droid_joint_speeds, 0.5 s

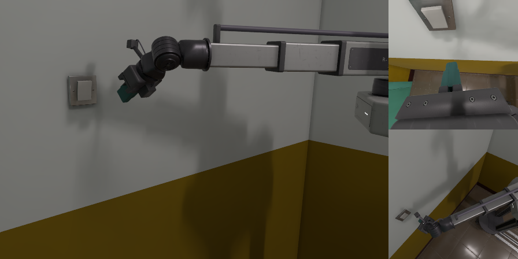R joints -32 159 171 -45 -60 64, 807 336 1292, 74 -26 -62, -33 -94 0, 0. Torso joints 935. Base. Camera 369 1248 1414, 25 -95 -21, -97 -26 3

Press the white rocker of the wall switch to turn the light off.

[0.10, 0.071, 0.070, -0.09, 0.10, 0.00, 1.00, 0.000, 0.000, 0.000, 0.000]
